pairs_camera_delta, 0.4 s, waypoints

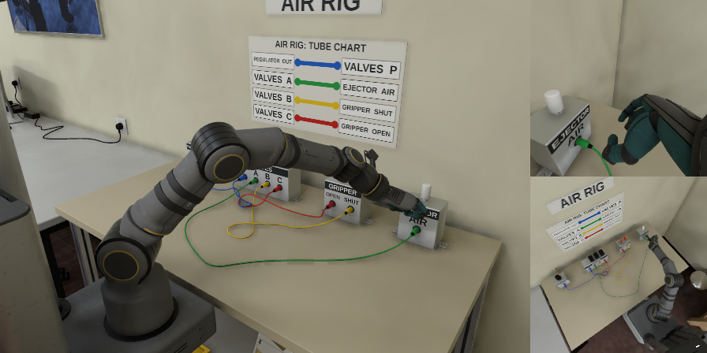R 344 91 976, 42 54 73, 75 24 -61, 15, tips 14 20 90, 14 59 92, 5 37 62. Base. Camera 602, -3 -92 -40

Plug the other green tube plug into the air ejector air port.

position x=-44 y=-23 z=-67 rotation rx=-0.3 ry=+0.0 rz=+0.1 grip=-1 thumb thumb_x=+0 thumb_y=+0 thumb_z=+0 index index_x=+0 index_y=+1 index_z=+0 middle middle_x=+0 middle_y=+0 middle_z=+1 | base forward=+0 left=+0 turn_left=+0.0
